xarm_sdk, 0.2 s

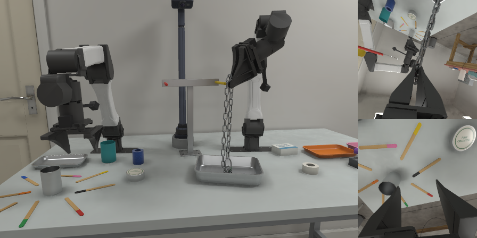R 400 -292 921, -1 2 -100, -5 100 2, 75. L 323 149 1095, 23 -83 -50, 93 35 -14, 9. Camera 1043 -10 1131, -98 -1 -19, 0 100 -1
right.set_servo_cartesian([400.0, -292.3, 920.7, 178.9, -0.2, -177.2])
right.set_gripper_position(850)
left.set_servo_cartesian([323.2, 149.3, 1095.2, -163.9, 58.6, 124.4])
left.set_gripper_position(99)

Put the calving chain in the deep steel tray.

right.set_servo_cartesian([400.0, -292.2, 920.7, 178.9, -0.2, -177.2])
left.set_servo_cartesian([318.5, 153.3, 1054.1, -164.1, 53.4, 123.1])
left.set_gripper_position(0)
